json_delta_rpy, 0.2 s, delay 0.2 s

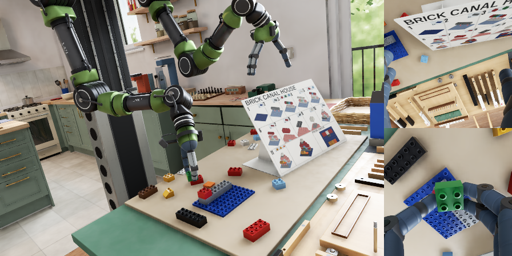R 512 -126 117, -3 -1 -100, -82 57 2, 25, tips 0 -19 144, 12 23 146, -12 23 146. L 601 240 379, 0 0 -100, 47 88 0, 126, tips 0 75 145, 12 -74 147, -12 -74 147. Base. Camera 1102 -653 467, -70 66 -25, 71 69 -17

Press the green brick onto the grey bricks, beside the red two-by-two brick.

{"right": {"position": {"x": 8.0, "y": 17.2, "z": -13.6}, "rotation": {"roll": 0.8, "pitch": 0.1, "yaw": 10.4}, "grip": 0.09}}
